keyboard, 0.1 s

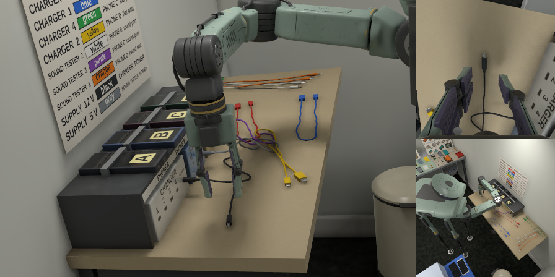R -57 487 958, 0 100 1, -100 0 9, 42. Base. Camera 1360, -6 38 92, 99 17 0

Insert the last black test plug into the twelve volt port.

> f4 x21
